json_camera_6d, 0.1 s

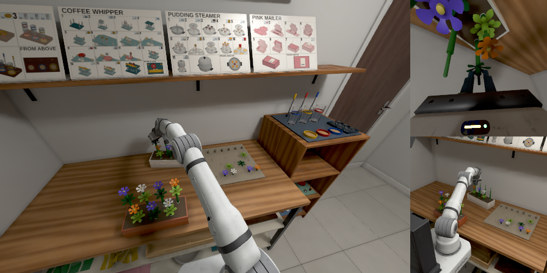R -359 26 981, -47 44 76, -63 44 -64, 21. Base. Camera 765, 0 -83 -56
{"arm": {"position": [-0.359, 0.026, 0.981], "rotation": [0.619, 0.783, -0.066, -0.627, 0.442, -0.641], "gripper": 0.021}, "base": [0.000, 0.000, 0.000]}

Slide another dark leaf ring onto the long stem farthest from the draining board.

{"arm": {"position": [-0.359, 0.026, 0.981], "rotation": [0.618, 0.783, -0.066, -0.628, 0.441, -0.641], "gripper": 0.026}, "base": [0.000, 0.000, 0.000]}
